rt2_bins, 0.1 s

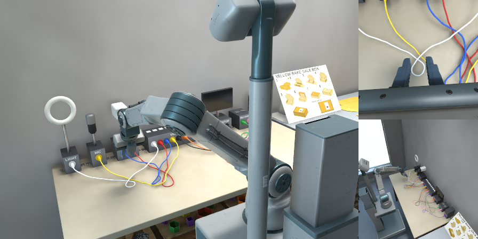R 514 339 135, 50 1 -87, 1 -100 -1, 27. Base. Camera -633 593 703, 86 -37 -35, -41 -91 -6

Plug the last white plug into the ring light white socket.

1 128 128 128 128 128 128 193 128 128 128
